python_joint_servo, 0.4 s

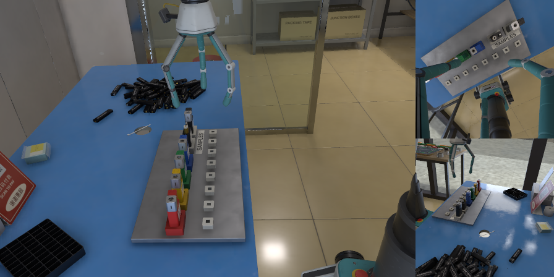R joints 113 41 -96 125 101 -87 -136, 507 -92 209, 0 0 -100, -78 -62 0, 110, tips 0 -61 200, 53 31 200, -53 30 199. Torso joints 248. Base. Camera 338 584 538, 20 -82 -54, -98 -20 -6
arm.servo_j([1.972, 0.714, -1.677, 2.177, 1.771, -1.515, -2.368])
arm.gripper.move(0.110)
arm.move_thumb(0.000, -0.061, 0.200)
arm.move_index(0.053, 0.031, 0.200)
arm.move_middle(-0.053, 0.030, 0.199)
torso.move(0.248)
base.move(0.000, 0.000, 0.000)

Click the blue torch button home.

arm.servo_j([1.977, 0.715, -1.672, 2.183, 1.784, -1.520, -2.364])
arm.move_thumb(0.000, -0.062, 0.199)
arm.move_middle(-0.053, 0.030, 0.200)
